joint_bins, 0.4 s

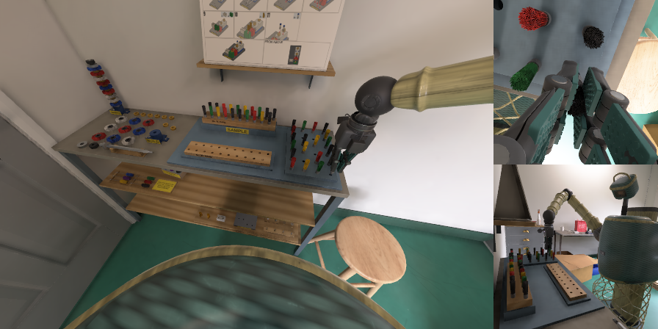R joints 148 39 37 126 -58 -61 56, 573 -180 81, 0 0 -100, 4 -100 0, 8. Torso joints 418. Base. Camera 127 19 486, 66 17 -73, 25 -97 0

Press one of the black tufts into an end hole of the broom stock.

136 117 147 116 152 112 127 0 128 128 128 128
